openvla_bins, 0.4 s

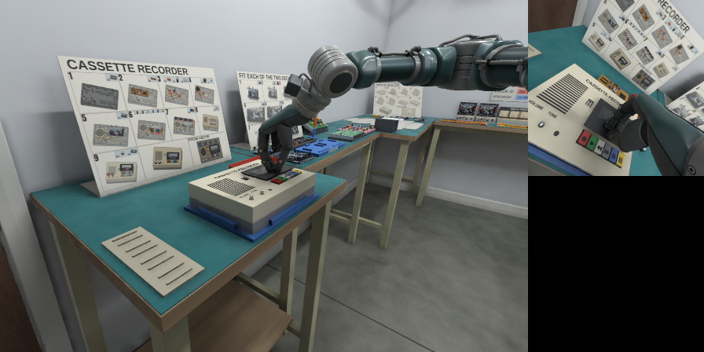R 24 -25 576, -3 94 33, -80 -22 56, 5, tips 15 37 124, 24 57 125, 6 57 125, -10 41 58, -21 41 52. Base. Camera 253, 3 -94 -34

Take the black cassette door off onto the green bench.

128 118 124 128 128 128 0 128 128 128 128 128 128 128 128 128 127 129 127 128 129 127 128 128 128
